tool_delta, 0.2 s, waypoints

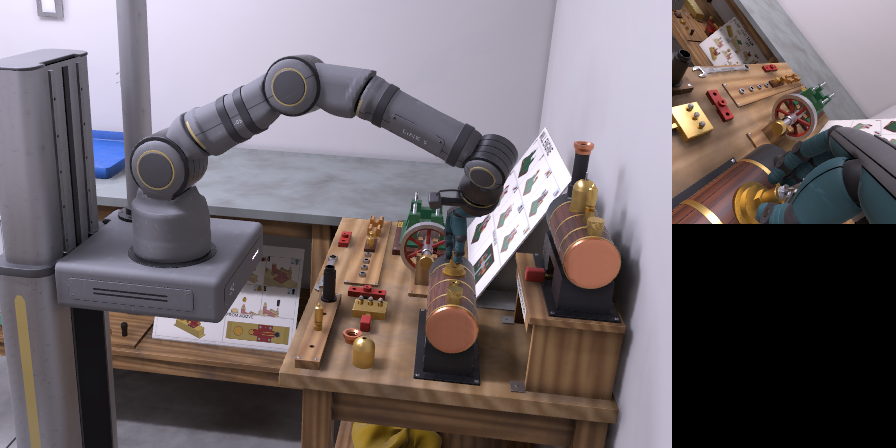R 219 477 1184, 0 100 0, -5 0 100, 16, tips 13 25 104, 20 54 105, 5 54 105. Base. Camera 636, 1 34 94, 100 -4 0

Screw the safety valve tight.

R500500500500500503491t500505500i500498500m500495500 B500500500
